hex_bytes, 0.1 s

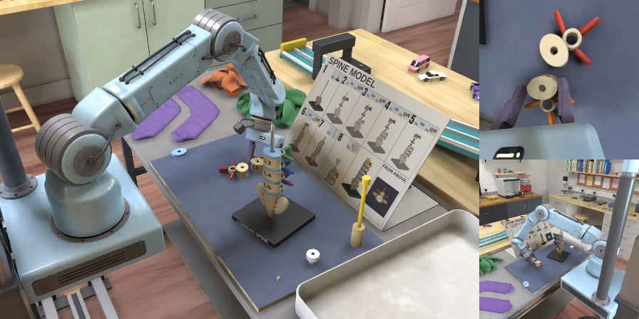R 18 836 1180, -25 86 -45, -87 0 49, 53. Base. Camera 871, -1 58 82, 100 2 0

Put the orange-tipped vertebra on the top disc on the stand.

80180080A800800800443800800800
